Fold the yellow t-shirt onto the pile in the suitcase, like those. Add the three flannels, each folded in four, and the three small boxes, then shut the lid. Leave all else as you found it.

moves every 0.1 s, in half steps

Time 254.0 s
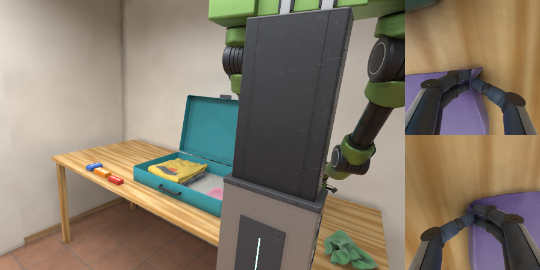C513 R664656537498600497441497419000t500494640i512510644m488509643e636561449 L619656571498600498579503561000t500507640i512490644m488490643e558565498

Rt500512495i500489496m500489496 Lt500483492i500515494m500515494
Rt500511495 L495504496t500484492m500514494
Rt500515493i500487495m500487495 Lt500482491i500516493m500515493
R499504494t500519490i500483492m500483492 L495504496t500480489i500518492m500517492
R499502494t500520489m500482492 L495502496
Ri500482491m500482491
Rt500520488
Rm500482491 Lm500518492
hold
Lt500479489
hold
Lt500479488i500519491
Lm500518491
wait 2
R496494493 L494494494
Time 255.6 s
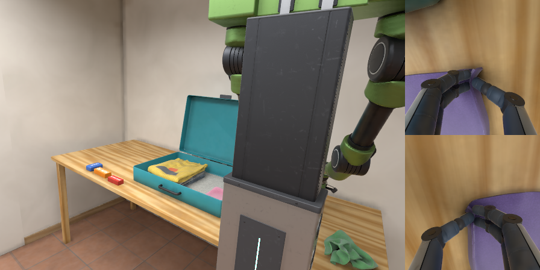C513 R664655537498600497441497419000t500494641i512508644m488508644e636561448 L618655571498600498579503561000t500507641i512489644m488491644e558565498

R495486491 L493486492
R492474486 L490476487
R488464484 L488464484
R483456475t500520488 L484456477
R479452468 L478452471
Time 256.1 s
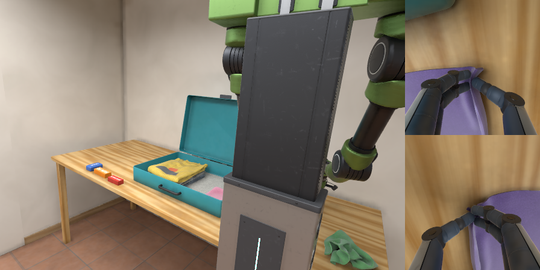C513 R662650534498600497441497419000t500496640i512504642m488509644e634564443 L616650569498600498579503561000t500507641i512489644m488491644e554567493

R474448464m500481491 L474448464
R472446461i500489495 L471446462
R470446457 L469446458
R469448455t500519489 L468448456
R466450453i500489494 L466450453
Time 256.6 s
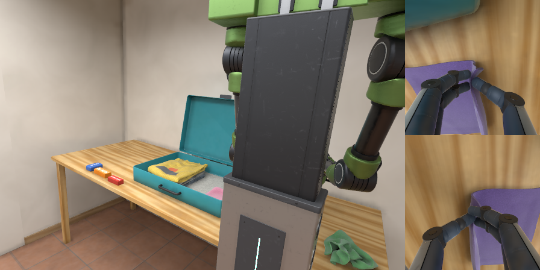C513 R656640527498600497441497419000t500496640i512501642m488509644e631569431 L611640561498600498579503561000t500507641i512489644m488491644e547571483

R466452453m500480491 L465452451
R464456449t500520488 L463456452
R464462449m500479490 L462462450
R463472448i500488494 L462472450
R464484449 L464484449
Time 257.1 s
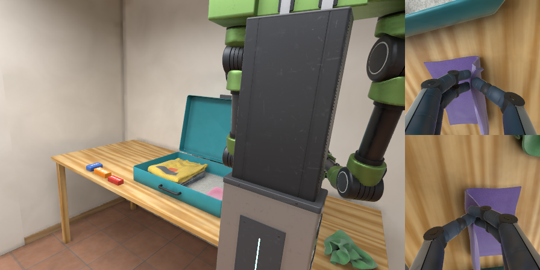C513 R649632517498600497441497419000t500497641i512501642m488509644e628572420 L603632552498600498579503561000t500507641i512489644m488491644e540573473

R464500449 L463500448
R464516449 L464514449
R464528449 L464526449
R465536451 L465534451
R466540453 L466540453
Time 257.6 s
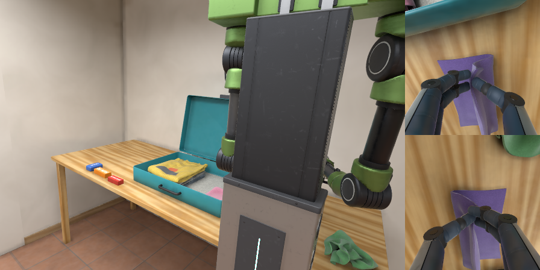C513 R642636508498600497441497419000t500497641i512501642m488509644e626573410 L596636542498600498579503561000t500507641i512489644m488491644e533573464

R467542455 L467544455
R470544457 L469544458
R472544461 L471544462
R474542464 L472542463
R475540466 L474540467
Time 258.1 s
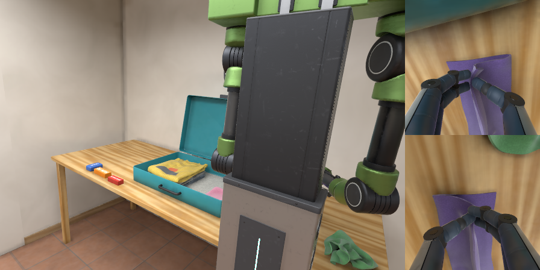C513 R636645500498600497441497419000t500497641i512501642m488509644e625573403 L590645535498600498579503561000t500507641i512489644m488491644e528573457

R477536469 L477536469
R480530474 L480530474
R489520481 L486520480
R493512488
hold
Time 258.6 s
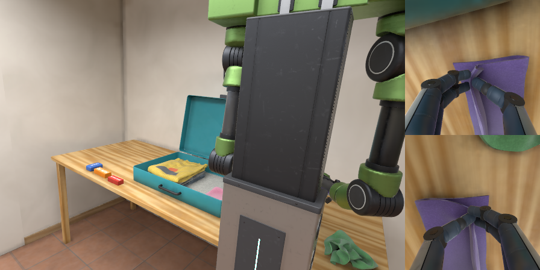C513 R633650497498600497441496419000t500497641i512501642m488509644e625573400 L588650531498600498579503561000t500507641i512489644m488491644e525572454

hold
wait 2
R498498497t500516490i500491495m500482492 L499500498
R497500495t500515492i500493496m500483493 L498500497t500480489i500518492m500517492
Rt500510496i500497499m500488496 L497502495t500482491i500516493m500515493
R496502493t500497501i500506502m500498499 L496502493t500484492i500515494m500514494
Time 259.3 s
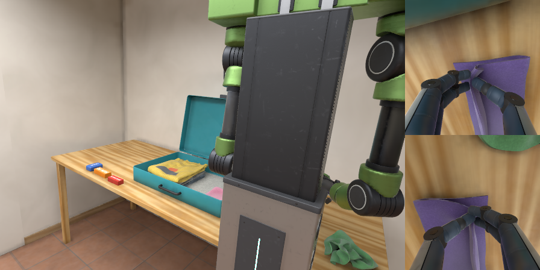C513 R633650496498600497441496419000t500496641i512502643m488509645e625573400 L587650531498600498579503561000t500507641i512489645m488490644e525572454

R496502493t500489504i500512504m500505501 L496502493t500489495i500511496m500510496
R495502491t500487504i500512503m500506501 L495500491t500502501i500501500m500500499
R495500491t500486503i500511502m500509501 L493500492t500510504i500495502m500493502
R495500491t500493501m500505501 L493500492t500513504i500492502m500491502
R495502491t500495500i500506500m500505500 L493502492t500514503i500491501m500490502
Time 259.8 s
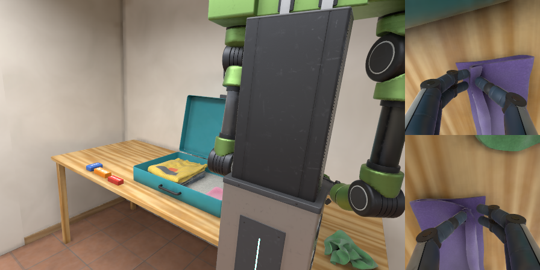C513 R632650495498600497441496419019t500481646i512516646m488517646e625573399 L586650529498600498579503561013t500515645i512485646m488485646e524572453

R495502491t500497500i500505500m500504500 L495502491t500506501i500495500m500495500
R493502492t500496500i500505500m500505500 L495502491t500504500i500495500m500495500
R492502491t500496500i500505500m500505500 L495500491t500503500i500496500m500496500
R492500491t500495500i500505500m500505500 L494500490t500504500i500495500m500495500
R491500489i500504500m500504500 L491500489
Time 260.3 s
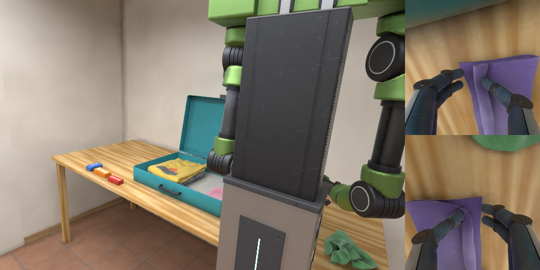C513 R631651494498600497441496419031t500475646i512523646m488524646e626573398 L586651528498600498579503561031t500525646i512477647m488477647e523571452

R489500485t500497500i500504500m500503500 L489500485t500504500i500496500m500496500
R487500482m500502500 L486500480
R484500477i500501500 L483500475
R481498472 L479500473
R479496468 L478496471
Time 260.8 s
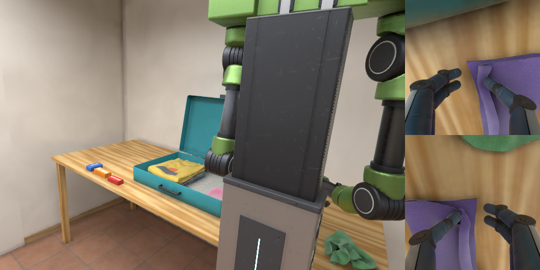C513 R628651490498600497441497419038t500472646i512527646m488527646e626573395 L583651525498600498579503561038t500528646i512473647m488473647e521570448

R479492468 L477492469
R485482474 L484482472
R491474477 L491474477500502500500
R510460485503502501500 L505464485500508500500
R530450487502506499500 L520456491500514500500t500501500i500499500m500499500
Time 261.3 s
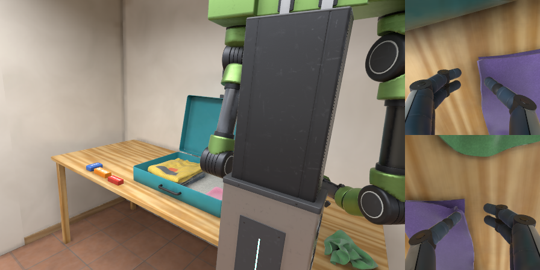C513 R626647485498600497441497419038t500472646i512527646m488527646e627572389 L580648520498600498580503560039t500529646i512473647m488473647e517569444

R552440490505508497500 L536448495500526500500
R572434493505510497500 L553446499501534497500t500501500i500498500m500498500
R587430494507512496500 L566444501501542497500t500501500
R595430493507514496500 L571444503501544497500t500502500i500498500
R601430494508514493500 L575446502501546497500t500501500m500499500
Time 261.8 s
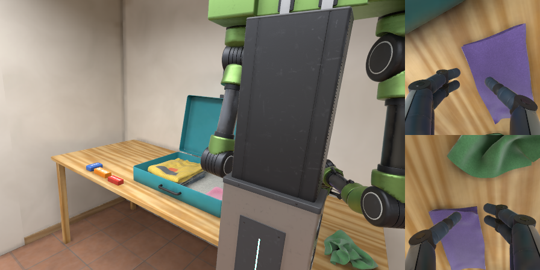C513 R640635484500600501435501424038t500472646i512527646m488527646e624571384 L590637520498600500591502541042t500530646i512471647m488471647e518570449

R601432494506514494500 L574452501501546497500
R598434494506514494500 L572460500500546496500
R594438494504514495500 L568468497501546497500
R590444496504514495500 L564478495501546497500
R586448496502516496500 L562486491499546498500
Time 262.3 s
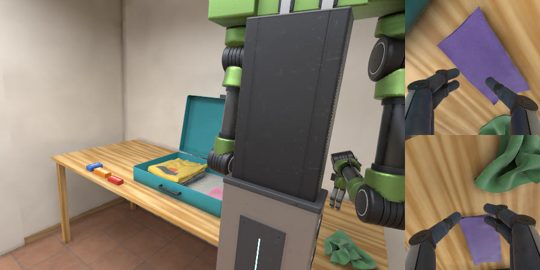C513 R659622483503600505429505430038t500472646i512527646m488527646e620571386 L604630520500600501599500511043t500531646i512470647m488470647e525572457

R582450498503516498500 L560492493499544498500
R582452498503516498500 L560494493499544498500
R578454499503514498500 L556498493500546500500
R575458498503514498500 L553498492500544500500
R565462497502512499500 L546498492500540500500
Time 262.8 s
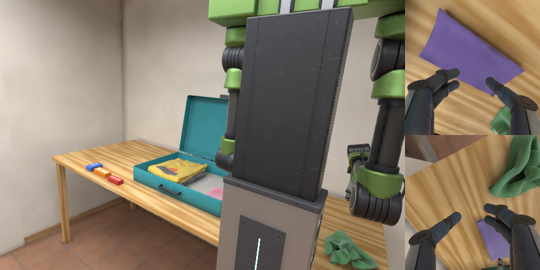C513 R675613483504600507422507438038t500472646i512527646m488527646e619572393 L616629518500600501598500481043t500531646i512470647m488470647e533573465

R556466497502512499500 L540498493499530498500
R537476497 L526498494499520498500
hold
hold
hold
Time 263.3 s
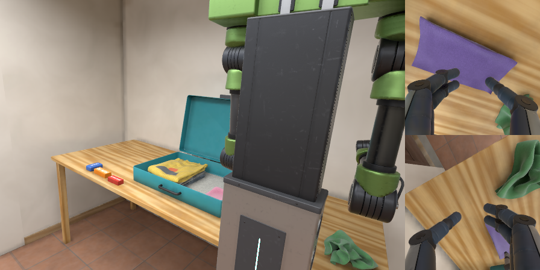C513 R682609483504600508419508442038t500472646i512527646m488527646e621573397 L621629517500600500594500467043t500531646i512470647m488470647e537573469

hold
hold
hold
L512508488501506502500
L525516476502512503500
L538526462503522505500
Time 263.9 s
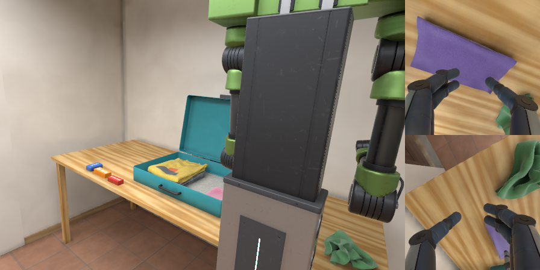C513 R682609483505600507419508442038t500472646i512527646m488527646e621573397 L623630516500600501594500465043t500531646i512470647m488470647e538573469

L547532454503530505500
L553536448504534507500
L555540447504536507500
L551542449503532505500
L544544453502526503500
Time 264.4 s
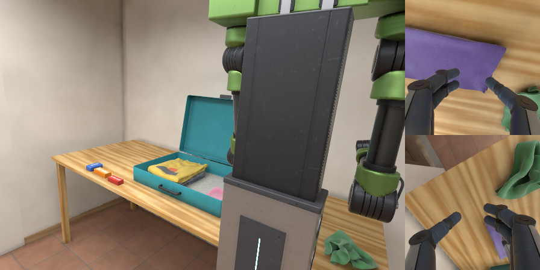C513 R683609483505600507419508442038t500472646i512527646m488527646e621573397 L633637507495600504584506446043t500531646i512470647m488470647e545572473

L536544463501518502500
L527544470
L519540477
L512534484
L507522489
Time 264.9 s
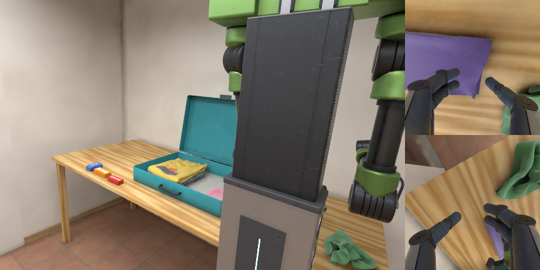C513 R683609483505600507419508442038t500472646i512527646m488527646e621573397 L638646501494600505579507439043t500531646i512470647m488470647e550572474

hold
L501504497
hold
hold
hold
L498512504
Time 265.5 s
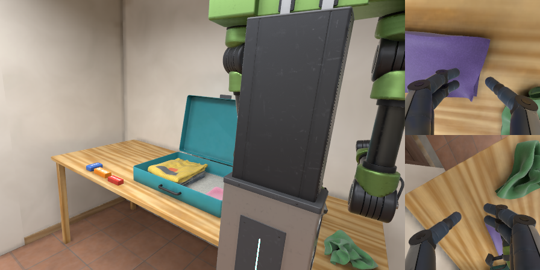C513 R683609483505600507419508442038t500472646i512527646m488527646e621573397 L639647500495600505579507439043t500531646i512470647m488470647e551572474

L499524505
L498530504
L497528502
L498524501
L497520499
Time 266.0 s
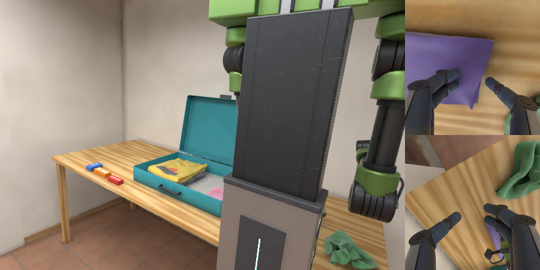C513 R683609483505600507419508442038t500472646i512527646m488527646e621573397 L639653501495600504579507439043t500531646i512470647m488470647e552571475

L499516498
L499514498
L500512500
L497512499
L497512499
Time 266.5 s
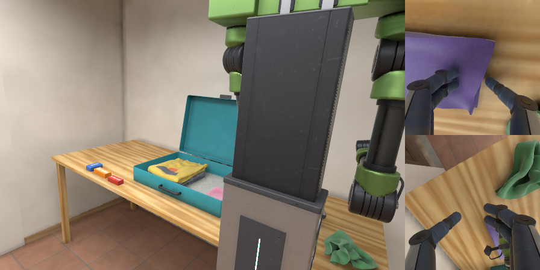C513 R682609483505600507419508442038t500472646i512527646m488527646e621573397 L639655501495600505579507439044t500531646i512470647m488470646e553571475

Li500501500
hold
Lt500501500
hold
Li500502500
Lt500499500i500504500m500503500
L494510501t500495500
L491510505t500488497i500509498m500509498
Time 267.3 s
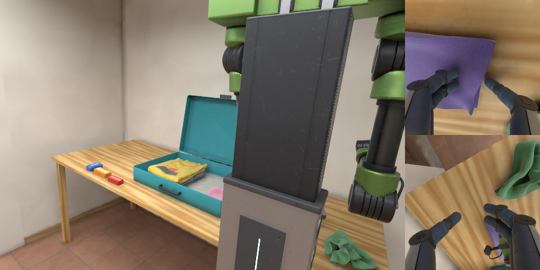C513 R682609483505600507419508442038t500472646i512527646m488527646e621573397 L639655501495600505579507440041t500528645i512471646m488471646e554571475

L488510507t500479493i500516496m500516496
L487508505t500471487i500525493m500525493
L487506505t500476489i500523493m500522493
L488504503t500487495i500516496m500516496
L487504505t500493499i500509498m500510498
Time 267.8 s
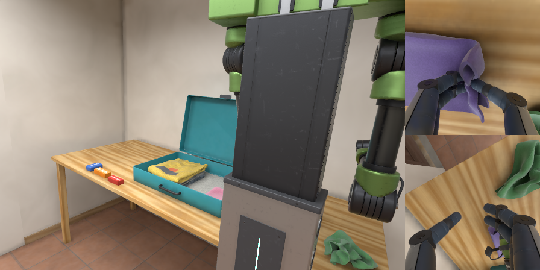C513 R683609483505600507419508442038t500472646i512527646m488527646e621573397 L637656503495600505579507439001t500507638i512489642m488488642e552571475

L487504505t500495500i500506499m500507499
L485506506i500506499m500506499
L485506506t500492498i500508498m500508498
L487506505m500509498
L486506504t500488495i500511496m500512496
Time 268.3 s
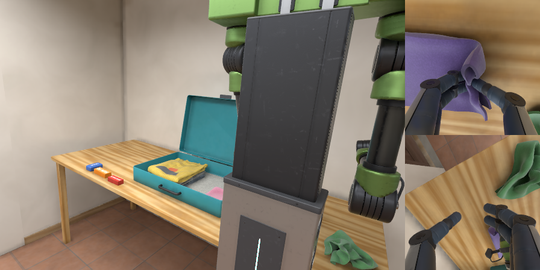C513 R683609483505600507419508442038t500472646i512527646m488527646e621573397 L636655504495600505579507439001t500507640i512489644m488489644e551571475

L488506503t500483492i500515494m500515494
L488508503t500482490i500516493m500517493
Lt500481489i500517492
L491506501t500480489m500518492
Li500517492
hold
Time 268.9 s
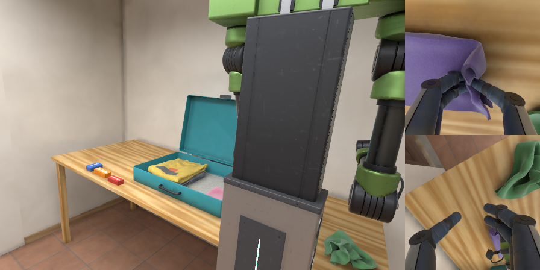C513 R683609483505600507419508442038t500472646i512527646m488527646e621573397 L635655505495600505579507439000t500507640i512490644m488490643e551571475

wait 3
L493496500
L489488502
L486476504i500518492
L483466507
L478456513
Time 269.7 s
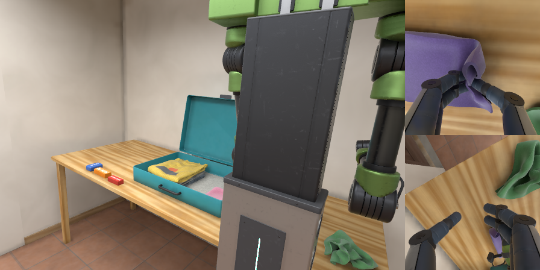C513 R683609483505600507419508442038t500472646i512527646m488527646e621573397 L634652505495600504579507439000t500506640i512490644m488491644e549572474

L472452519m500518492
L465448523
L461446528t500480488i500518491
L457446530
L454448532
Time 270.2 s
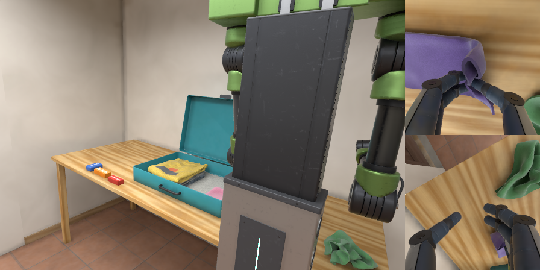C513 R683609483505600507419508442038t500472646i512527646m488527646e621573397 L627643510495600504579507439000t500507641i512490644m488491644e544573473

L455448533
L452452533
L450458534
L449466536
L448482537
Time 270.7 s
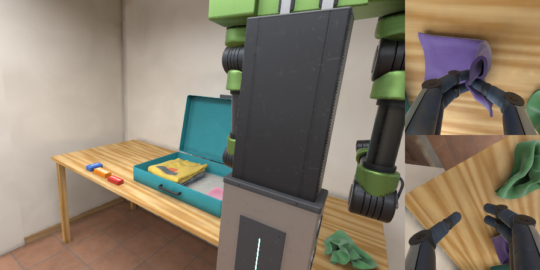C513 R683609483505600507419508442038t500472646i512527646m488527646e621573397 L618634517495600504579506439000t500507641i512490644m488491644e540573471

L448496537
L447512536
L449524536
L450532534
L452538533
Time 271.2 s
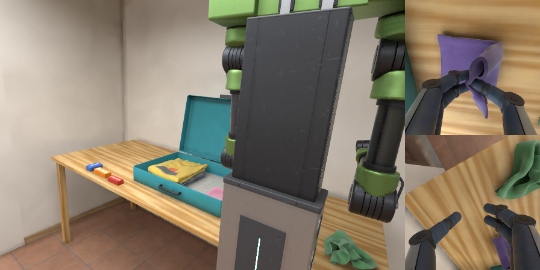C513 R682609483505600507419508442038t500472646i512527646m488527646e621573397 L608636524495600504579507439000t500506641i512490644m488491644e538573470

L454540532
L457542530
L462540527
L466540525
L468536521
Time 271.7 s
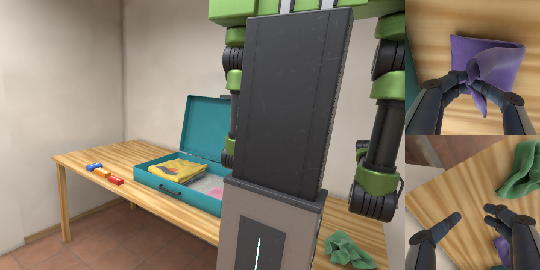C513 R682609483505600507419508442038t500472646i512527646m488527646e621573397 L600644530495600504579507439000t500506641i512490644m488491644e538573471

L473530518
L481520511
hold
hold
hold
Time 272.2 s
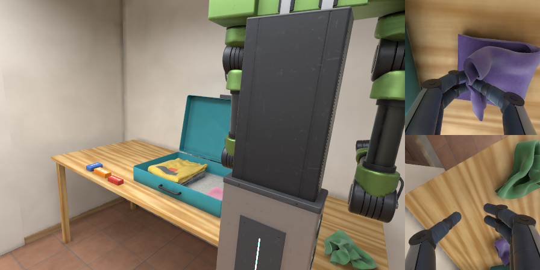C513 R682609483505600507419508442038t500472646i512527646m488527646e621573397 L597648533495600504579507439000t500506641i512490644m488491644e538573472

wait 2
L498498501t500481490i500517492m500516492
L497500502t500484492i500515494m500514494
L495500503t500485493i500514494m500513494
L492500502t500490496i500510496m500509496
L492500502t500503501i500499500m500499500
L492500502t500511504i500493502m500493502
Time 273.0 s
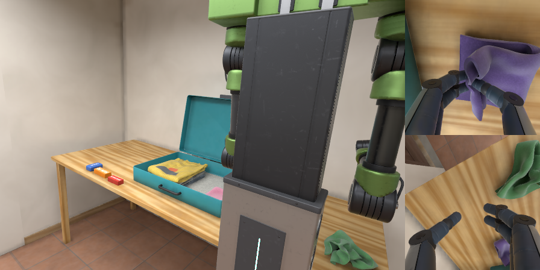C513 R682609483505600507419508442038t500472646i512527646m488527646e621573397 L596648534495600504579507439000t500507642i512489645m488490645e538573472

L493502504t500513504i500492501m500491502
L493502504t500514503i500491501m500489502
L491500505t500507501i500495501m500494501
L490500503t500505500i500495500m500495500
L490500503t500503500i500496500m500496500
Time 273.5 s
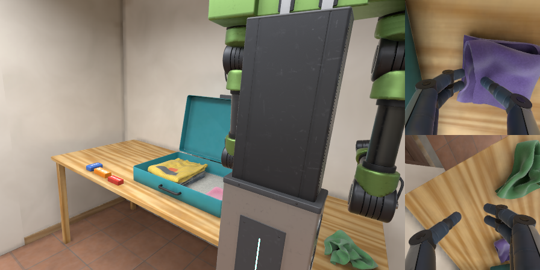C513 R682609483505600507419508442038t500472646i512527646m488527646e621573397 L595649535495600504579507439027t500523646i512479647m488479647e538573472

L490500503t500504500i500495500m500495500
L491500505i500496500
L490500506t500505500i500495500m500495500
L488500507
L483500510i500497500
